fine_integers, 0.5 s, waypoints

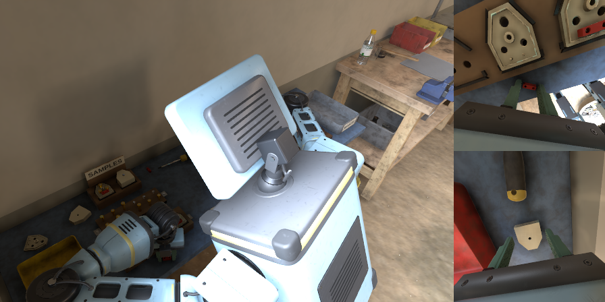R 571 -360 42, 0 0 -100, 98 -19 0, 64. L 340 160 16, 0 0 -100, -69 -72 0, 32. Base. Camera -72 498 973, 40 -61 -68, -79 -61 7
57057,-36030,4172,-24237,-19972,7,6439,34036,15972,1626,-29174,11650,42,3233,0,0,0

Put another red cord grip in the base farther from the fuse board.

57051,-36034,4172,-24237,-19970,6,6439,34023,15969,1500,-29176,11647,24,33,-1,0,0
